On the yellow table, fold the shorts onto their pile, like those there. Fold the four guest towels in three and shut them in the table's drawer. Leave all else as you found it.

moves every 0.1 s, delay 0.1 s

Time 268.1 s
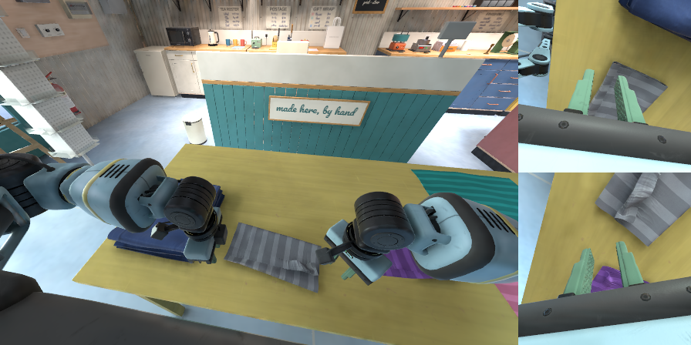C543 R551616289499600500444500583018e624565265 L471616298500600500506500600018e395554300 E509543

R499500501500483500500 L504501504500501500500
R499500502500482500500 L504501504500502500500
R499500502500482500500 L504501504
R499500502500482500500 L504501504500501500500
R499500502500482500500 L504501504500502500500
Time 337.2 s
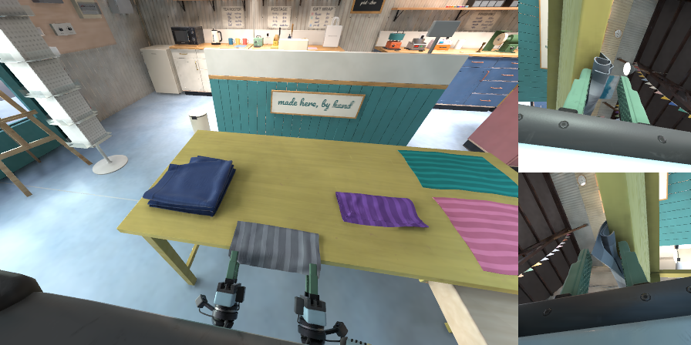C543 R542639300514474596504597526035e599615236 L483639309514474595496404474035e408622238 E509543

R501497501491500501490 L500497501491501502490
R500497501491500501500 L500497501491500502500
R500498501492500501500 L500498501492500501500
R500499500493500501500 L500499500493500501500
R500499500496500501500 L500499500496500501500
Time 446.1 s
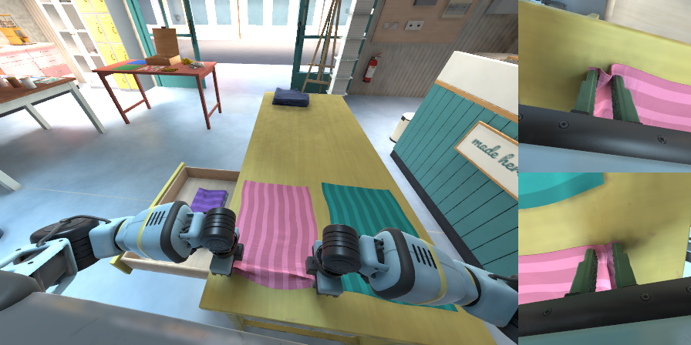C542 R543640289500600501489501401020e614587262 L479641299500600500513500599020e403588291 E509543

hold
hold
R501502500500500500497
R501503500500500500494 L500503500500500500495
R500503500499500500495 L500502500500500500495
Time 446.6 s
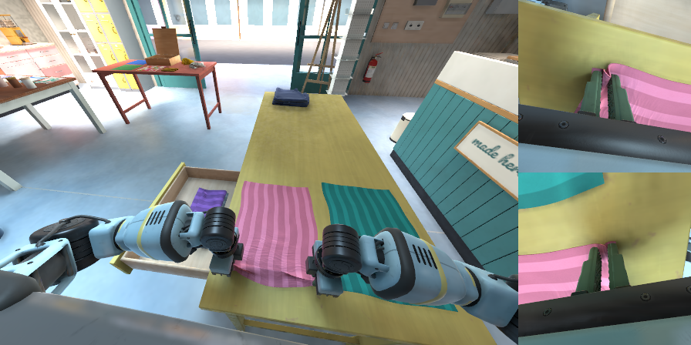C542 R543640289500600501489501401008e614587261 L479641299500600500513500599004e403588291 E509543

hold
R500504499 L500503500
R500503499
hold
hold
hold
L500502500
hold
L500503500
hold
hold
hold
hold
hold
hold
hold
L500502500
hold
L500503500
hold
hold
hold
hold
hold
hold
hold
hold
hold
hold
L500502500
hold
L500503500
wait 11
L500502500
hold
L500503500
hold
hold
hold
hold
hold
hold
hold
hold
R500500497 L500499499
R500496496500501500500 L499495497
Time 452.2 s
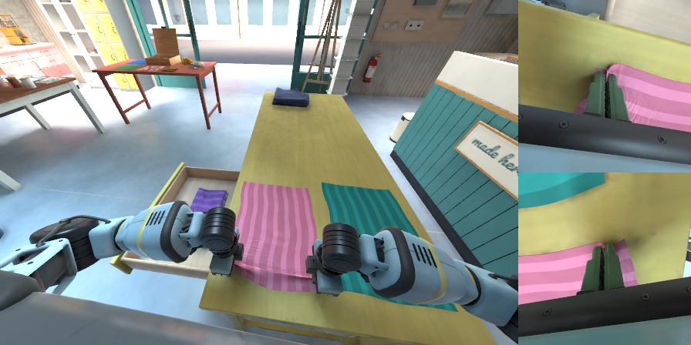C542 R543640289500600500489500401002e614587262 L479641299500600500513500599003e403588291 E509543

R500491494 L499490494
R499488492 L500486491
R498489490499500500500 L499487490
R498490490 L499489489500499500500
R498491489 L499491489
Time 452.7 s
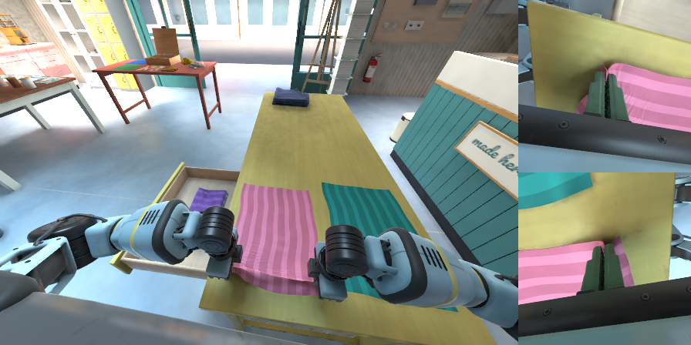C543 R542635285500600500488500401002e615586262 L479635295500600500512500599003e402587291 E509543

R498491487 L499491487
R498492486 L499492485
R498493485 L498493484
R497494483 L498494483
R497495483 L497495483e500496503
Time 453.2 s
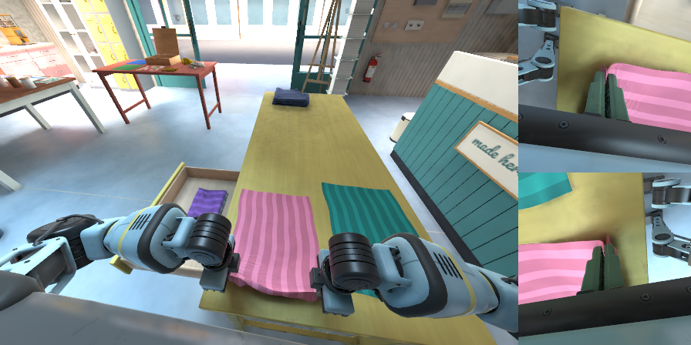C543 R541630278500600500488500401002e615586261 L478630287500600500512500599003e402588291 E509543

R498497486 L498497486e500492505
R499499490 L499499490e500493504
R500499494 L499500494
R500500498
hold
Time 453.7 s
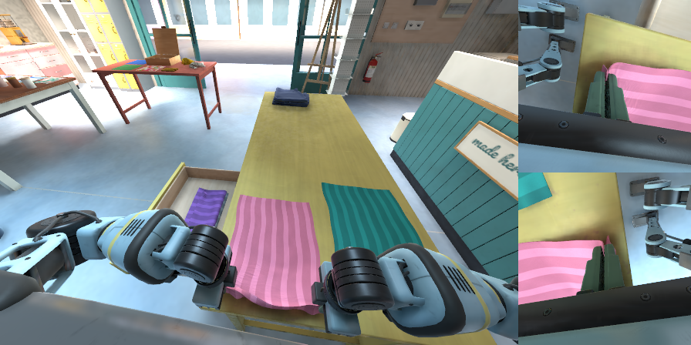C543 R540629272500600500488500401002e615587261 L477629281500600500512500599003e402585292 E509543

hold
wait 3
L500500501
R500497504e500494505 L501497504
R501494508e501488509 L502494507
R502492513e502484510 L502492512
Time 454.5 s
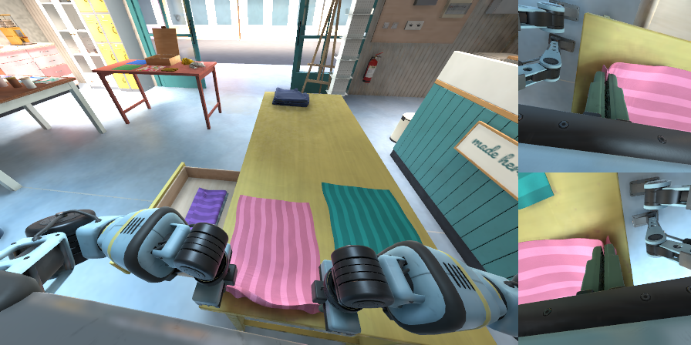C542 R540627274500600500488500401002e615584262 L478627283500600500512500599003e402584293 E509543

R503492517e502485509 L502492515
R503492519e500489506 L502493517
R503494519 L502494518
R502496519 L503496517500501500500
R502499519 L503499517
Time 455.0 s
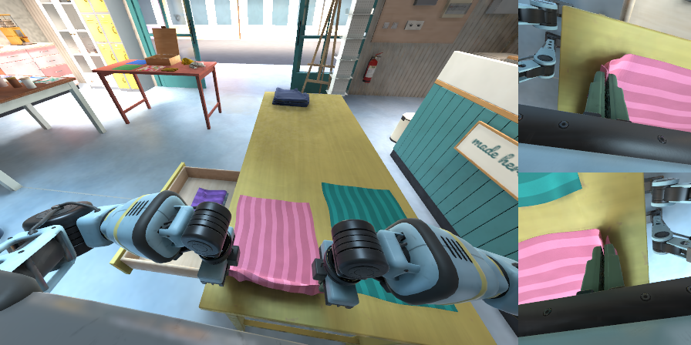C543 R542624284500600500488500401002e616579266 L479624292500600500512500599003e403581295 E509543

R503501519 L503501518501500500500
R503504519 L502504518
R503507518 L502507517
R503509518501500499500 L502509518
R503510518 L503510518
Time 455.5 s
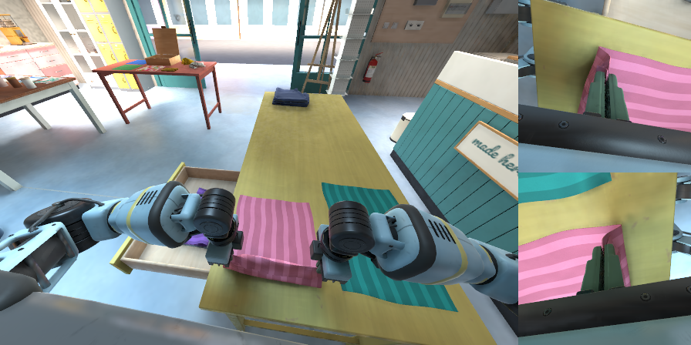C543 R543627294500600500488500401002e615578267 L480627302500600500512500599003e404580296 E509543

R502510517 L503511516
R502511516 L502511515
R502513515 L502512514
R502514514 L502514513
R502514512 L502515512
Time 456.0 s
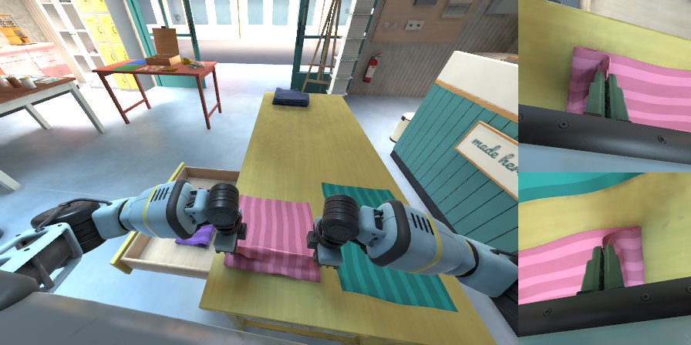C543 R544633303501600500488500401002e613580268 L481633311500600500512500599003e406582296 E509543

R501513509 L501513509
R500510506 L501509506
R500505503 L500505503
hold
L500500500
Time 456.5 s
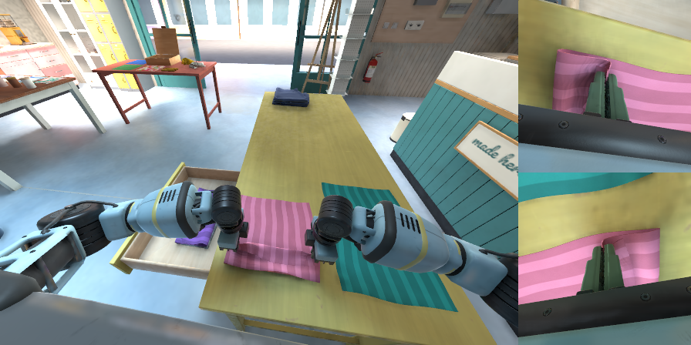C543 R545638306501600500488500401002e611581268 L481638313500600500512500599003e406583296 E509543

hold
R500500501500500500519 L500500500500500500519
R500501502 L500501502
R500501503500500501500 L500501503
R501502504 L501502504
R501502504 L501502504
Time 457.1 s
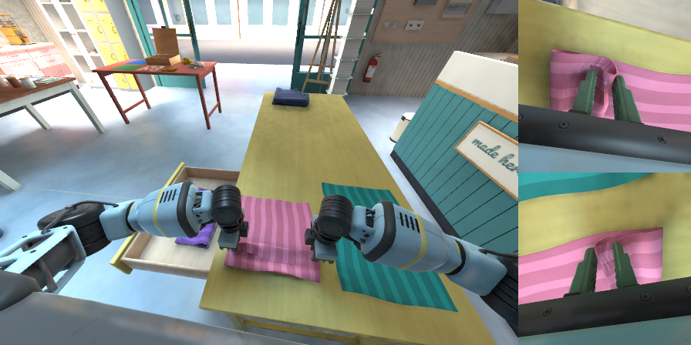C543 R545638307500600500488500401021e611581268 L481638315500600500512500599022e407583296 E509543

R500502504 L501502504499500500500
R500501504 L500502504
R501501503
L500500501
R500500500
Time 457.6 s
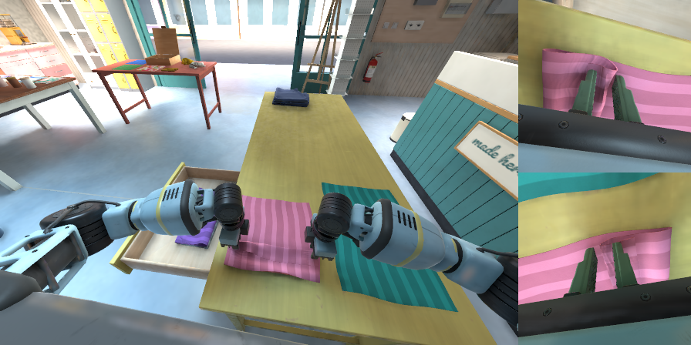C543 R545639309500600500488500401021e611582269 L482639316500600499512501599022e407583296 E509543

hold
R500500500500500500509 L500500500500500500508
R500500503 L501500503
R501500506 L501500506
R501500509 L501500509
R501500512 L502501511
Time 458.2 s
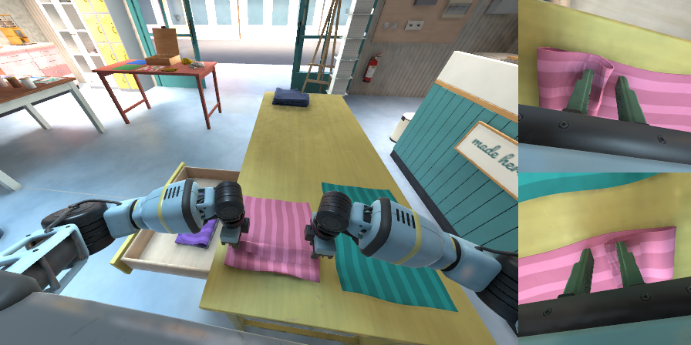C543 R545639311500600500488500401030e610581269 L482639319500600499512501599030e408583297 E509543

R501500513 L502501513
R502500513 L502500513
R502500513 L502500513501500500500
R502500513 L501500513
R502500513 L501500513
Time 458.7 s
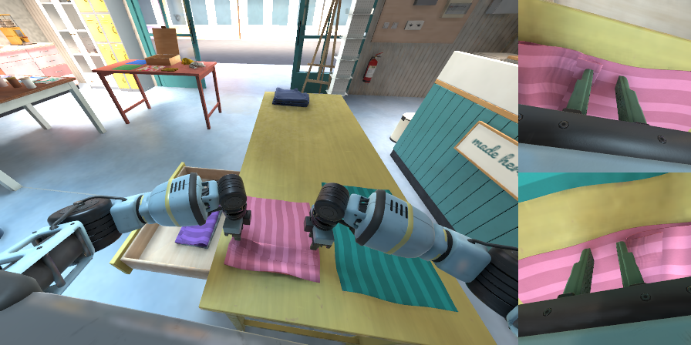C543 R546639318500600500488500401030e608580272 L483639326500600500512500599030e411582298 E509543

R501500513499500500510 L502500513500499500510
R501500513 L502500513
R502500513 L501500513
R502500513 L501501513
R501500512 L501501512
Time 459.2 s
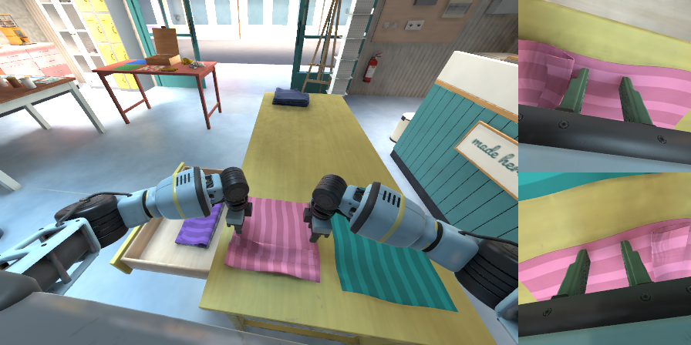C543 R547639325500600499488499401040e604580275 L483639333500600500511500599040e414581300 E509543

R502500512e496495506 L501500513
R502500513 L501500513e506494505
R501500510 L501500510
R500500507501500500500 L501499507
R501501504 L500501503
